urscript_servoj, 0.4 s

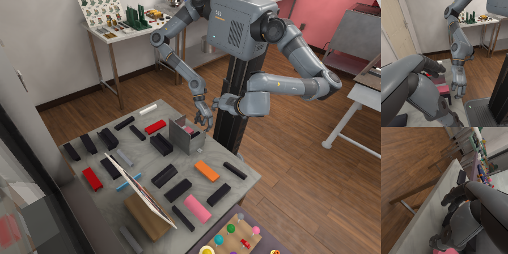R joints 42 36 -99 110 4 -37 22, 336 88 53, 32 0 -95, -2 100 0, 63, tips 17 7 124, 27 87 125, 6 86 125, -13 40 66. L joints 11 68 -3 110 123 -97 -36, 392 276 313, -48 -16 -86, -19 98 -8, 96, tips 17 13 122, 29 -106 123, 6 -107 125, -18 -107 121. Torso joints 853. Base. Camera 996 636 854, -52 -50 -69, -73 68 6
servoj([0.7379, 0.6208, -1.7302, 1.9272, 0.0612, -0.6467, 0.3876]) # right
rq_move(87) # right
set_thumb([0.017, 0.007, 0.124]) # right
set_index([0.027, 0.087, 0.125]) # right
set_middle([0.006, 0.086, 0.125]) # right
set_ring([-0.013, 0.040, 0.066]) # right
servoj([0.1906, 1.1819, -0.0557, 1.9182, 2.1400, -1.6940, -0.6334]) # left
rq_move(0) # left
set_thumb([0.017, 0.013, 0.122]) # left
set_index([0.029, -0.106, 0.123]) # left
set_middle([0.006, -0.107, 0.125]) # left
set_ring([-0.018, -0.107, 0.121]) # left
set_torso([0.853])
set_base([0.000, 0.000, 0.0000])

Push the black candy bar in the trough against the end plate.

servoj([0.7441, 0.6252, -1.7263, 1.9363, 0.0716, -0.6596, 0.3940]) # right
set_middle([0.006, 0.087, 0.124]) # right
servoj([0.1895, 1.1818, -0.0560, 1.9190, 2.1389, -1.6931, -0.6343]) # left
